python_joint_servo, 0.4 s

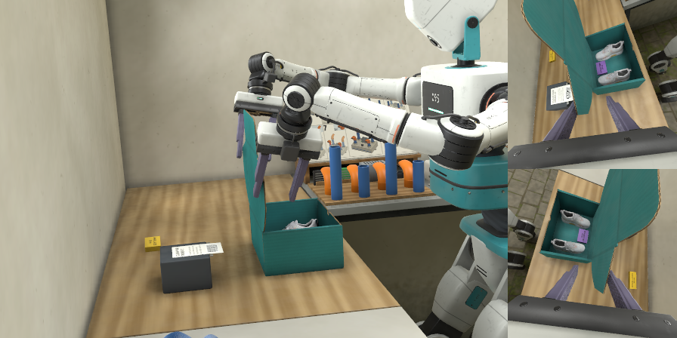R joints 95 37 -76 74 -80 84 -54, 596 -155 229, 19 38 -91, 98 1 21, 68. L joints 84 45 -62 73 -81 88 -64, 593 223 214, 19 -47 -86, -98 -1 -21, 68. Torso joints 303. Base. Camera 774 1655 568, -9 -97 -20, -99 11 -7
right.servo_j([1.658, 0.646, -1.332, 1.298, -1.394, 1.472, -0.943])
right.gripper.move(0.068)
left.servo_j([1.466, 0.782, -1.087, 1.280, -1.418, 1.533, -1.111])
left.gripper.move(0.068)
torso.move(0.303)
base.move(0.000, 0.000, 0.000)

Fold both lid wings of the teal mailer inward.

right.servo_j([1.661, 0.643, -1.334, 1.296, -1.397, 1.476, -0.941])
right.gripper.move(0.028)
left.servo_j([1.466, 0.783, -1.086, 1.280, -1.417, 1.534, -1.113])
left.gripper.move(0.028)
